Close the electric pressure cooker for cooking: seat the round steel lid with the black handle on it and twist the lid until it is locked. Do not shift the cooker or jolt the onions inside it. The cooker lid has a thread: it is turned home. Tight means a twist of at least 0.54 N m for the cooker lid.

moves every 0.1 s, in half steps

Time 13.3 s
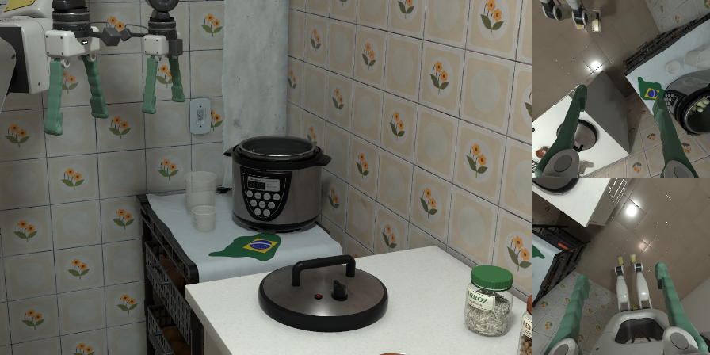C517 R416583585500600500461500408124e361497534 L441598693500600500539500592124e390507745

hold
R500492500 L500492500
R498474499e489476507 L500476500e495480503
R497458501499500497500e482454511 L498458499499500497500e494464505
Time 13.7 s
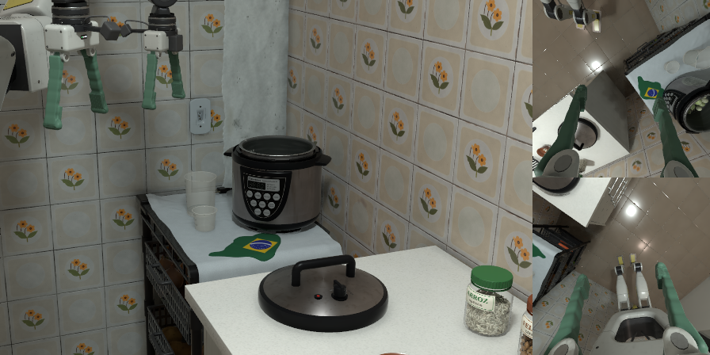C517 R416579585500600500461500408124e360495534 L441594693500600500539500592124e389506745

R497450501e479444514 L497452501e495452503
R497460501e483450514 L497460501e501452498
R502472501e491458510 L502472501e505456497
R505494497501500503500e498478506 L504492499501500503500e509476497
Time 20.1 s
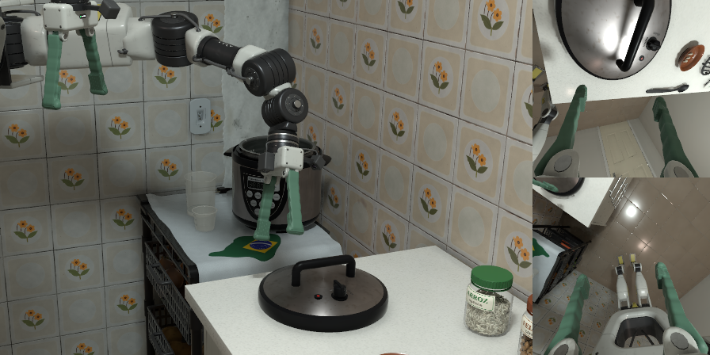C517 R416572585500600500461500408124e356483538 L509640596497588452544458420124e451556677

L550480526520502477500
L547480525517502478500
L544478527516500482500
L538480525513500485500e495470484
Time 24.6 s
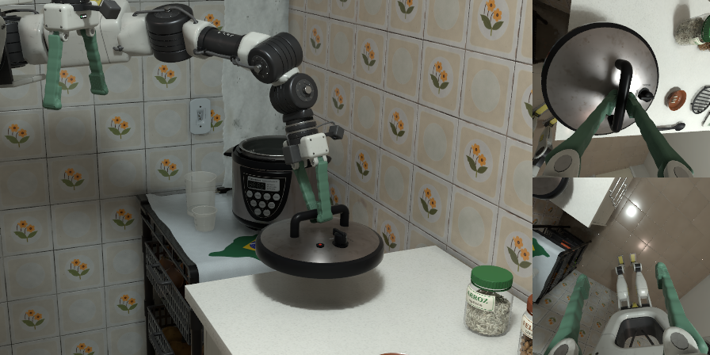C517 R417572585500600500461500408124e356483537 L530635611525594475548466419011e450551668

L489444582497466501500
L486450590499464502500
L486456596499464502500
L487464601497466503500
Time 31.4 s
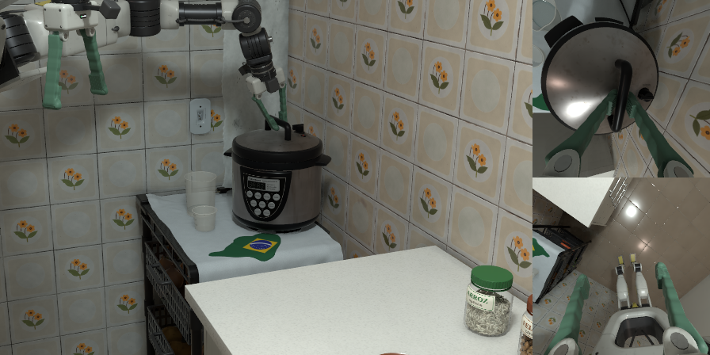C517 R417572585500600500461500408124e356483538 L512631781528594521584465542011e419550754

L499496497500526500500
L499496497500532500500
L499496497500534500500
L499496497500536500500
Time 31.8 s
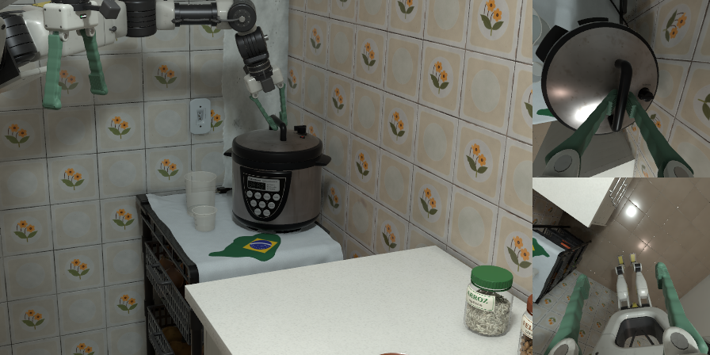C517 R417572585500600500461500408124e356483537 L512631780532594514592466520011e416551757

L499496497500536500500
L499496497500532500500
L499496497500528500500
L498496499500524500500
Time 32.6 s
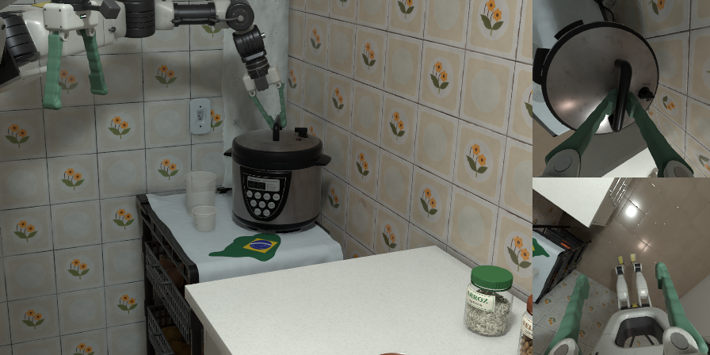C517 R417572585500600500461500408124e356483538 L512631780535594502593466489011e415552758

L496496499502512501500
L496496499502510501500
L498496499500510500500
L498496499501510498500
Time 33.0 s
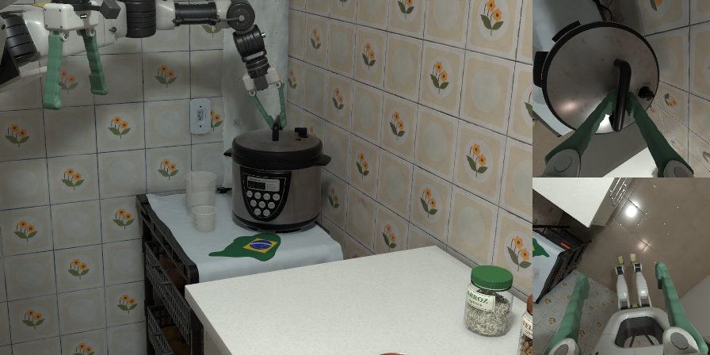C517 R417572585500600500461500408124e356483538 L512631780535594500593466485012e416552757

hold
hold
L498496499502500501500
L498498499502498501500
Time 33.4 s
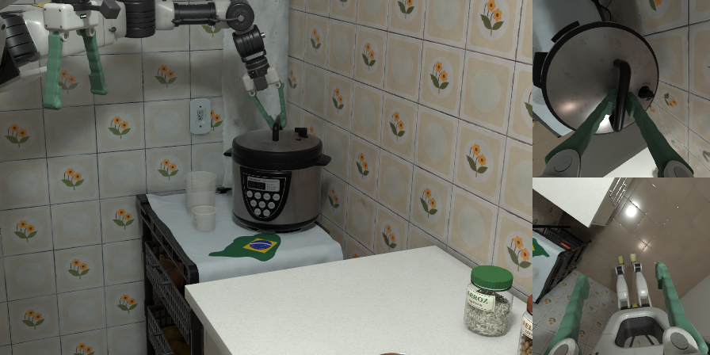C517 R417572585500600500461500408124e356483538 L512631780535594501593465485012e415552758

L498498499502496501500
L496498499502494501500e497496503
L498498499e499494502
Le500496500
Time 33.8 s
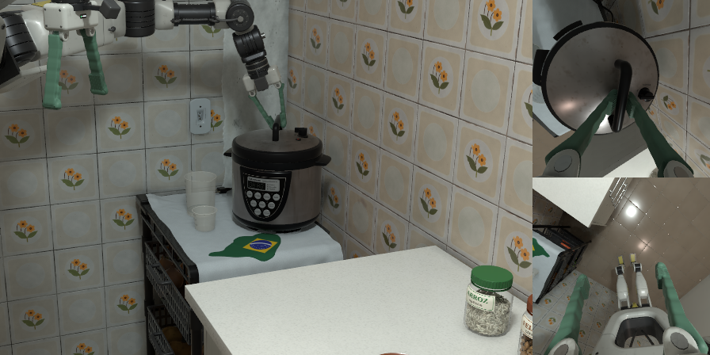C517 R417572585500600500461500408124e356483538 L512631780535594502593466488011e415551758

hold
hold
L498504499500500500536
hold
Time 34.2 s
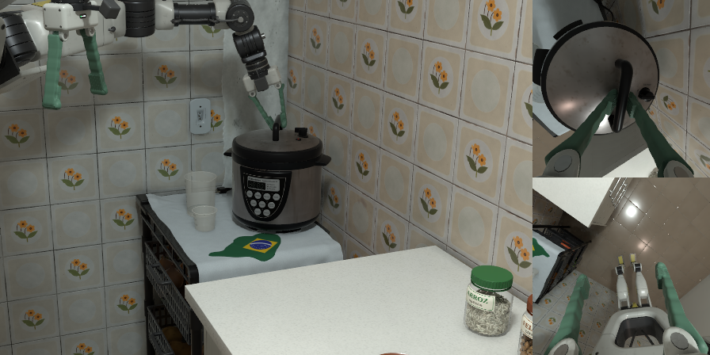C517 R417572585500600500461500408124e356483538 L512632780535594502593466489013e415551758

hold
hold
L500500500
hold
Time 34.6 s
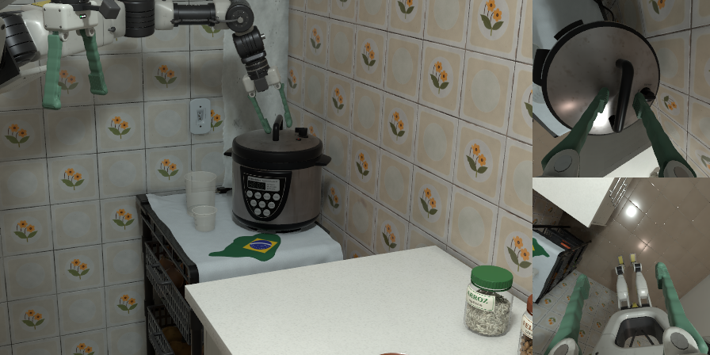C517 R417572585500600500461500408124e356483538 L511632780535594502593466489047e415552758

L498496499
L496484499
L492468499
L487448500
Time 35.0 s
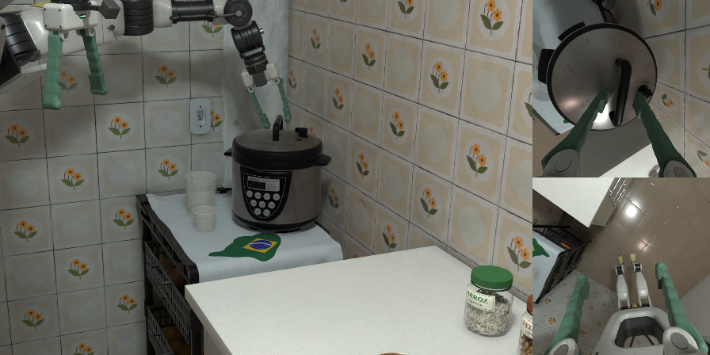C517 R416572585500600500461500408124e356483538 L511628780535594502593466488047e414551759

L481434500
L480426498
L480428498
L484440497
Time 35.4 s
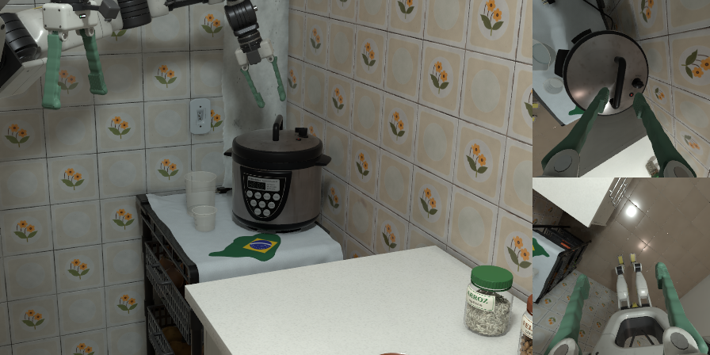C517 R416572585500600500461500408124e356483538 L506611780535593502593465489047e411548760

L490456499e495472496
L496476501
hold
hold
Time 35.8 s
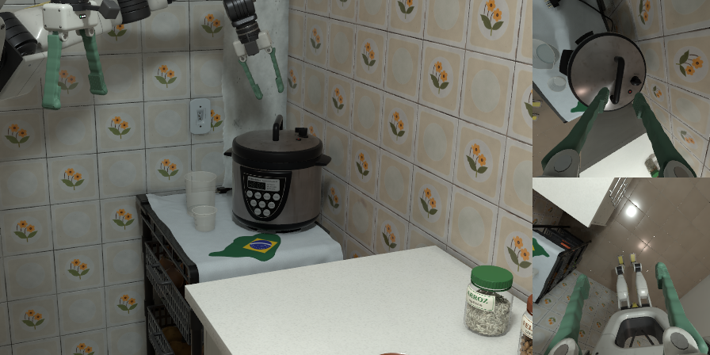C517 R416572585500600500461500408124e356483538 L505607780535594502593466489047e410544760

L500500500
hold
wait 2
L502500501
hold
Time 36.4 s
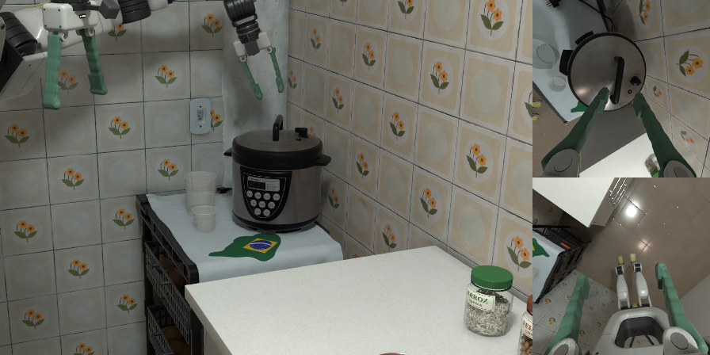C517 R416572585500600500461500408124e356483538 L505607780535594502593466489047e411544760

hold
hold
hold
hold
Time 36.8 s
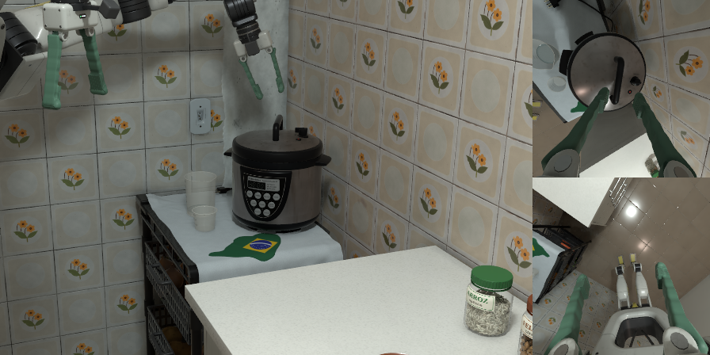C517 R416572585500600500461500408124e356483538 L505607780535594502593466489047e411544760

hold
hold
hold
hold
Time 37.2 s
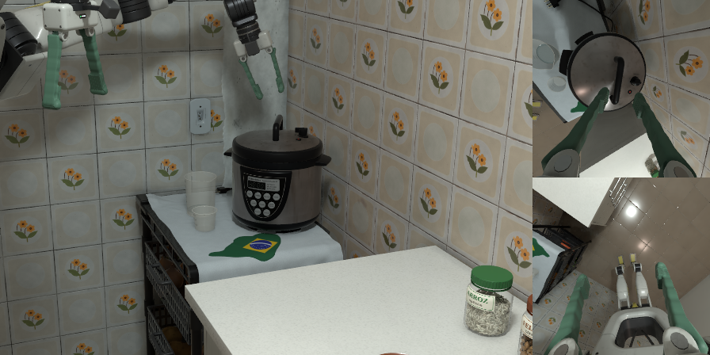C517 R416572585500600500461500408124e356483538 L505607780535594502593466489047e411544760

done
